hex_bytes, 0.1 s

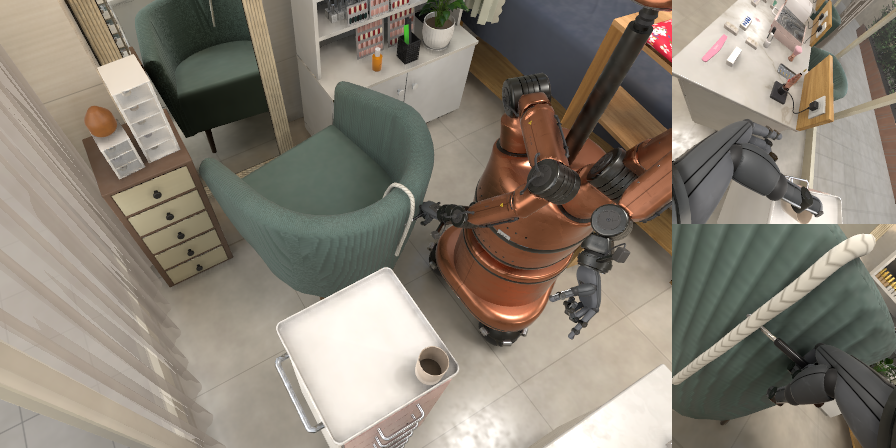R 257 1354 887, -21 97 9, -53 -19 83, 0, tips 12 30 105, 19 38 45, 4 37 42, -10 36 44. L 441 922 364, -84 20 -51, -49 -68 54, 61, tips 13 11 103, 13 -89 104, 5 -36 62, -8 -34 56. Camera 1971, -2 84 54, 100 3 0

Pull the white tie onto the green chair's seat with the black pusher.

8037FC81D7FE7EF806FED8008008008008008008008008008008008008008008008008008003E1800800800800800800800800800800800800
